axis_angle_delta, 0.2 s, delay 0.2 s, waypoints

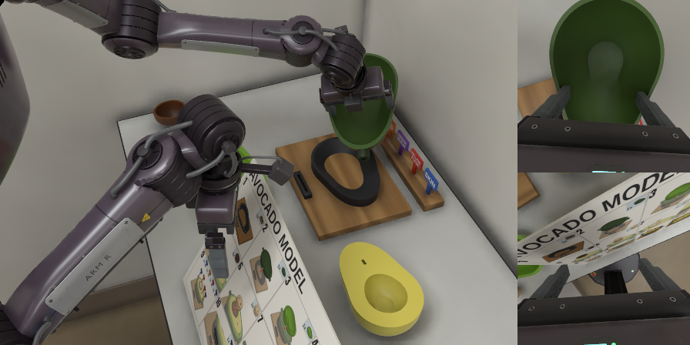R 373 49 244, 0 0 -100, 0 -100 0, 110. L 599 462 146, 24 44 -86, 97 -8 23, 103. Base. Camera 486 -516 955, -7 70 -71, 100 5 -5

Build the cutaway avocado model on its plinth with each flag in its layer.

right position: 0.0 0.0 0.0; rotation: 0.70 -0.72 -0.07 0.1
left position: -0.7 -7.1 -1.5; rotation: -0.65 0.26 0.71 26.2; gripper: 11.0
